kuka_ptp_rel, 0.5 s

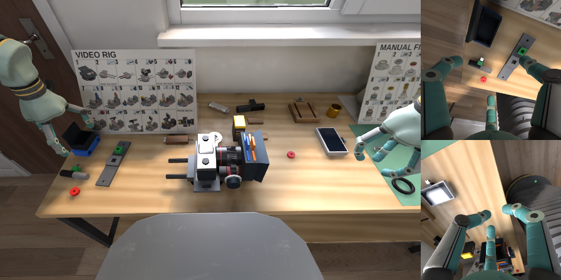R joints 102 79 -90 123 -124 122 52, 358 -398 190, 0 0 -100, -64 77 0, 32, tips 0 -8 147, 28 16 147, -27 16 147. L joints 110 61 -116 94 -111 98 -44, 490 409 142, -1 0 -100, 72 -69 -1, 111, tips 0 63 146, 55 -32 146, -55 -31 147. Torso joints 295. Base. Head -1 49. Camera 102 -2 567, 65 -1 -76, -2 -100 0

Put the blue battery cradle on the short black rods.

R: GRIP(32.1)
L: PTP_REL {A1 -1.80, A2 -3.30, A3 -0.88, A4 -6.11, A5 2.31, A6 -2.60, A7 -24.97}
L: GRIP(110.2)
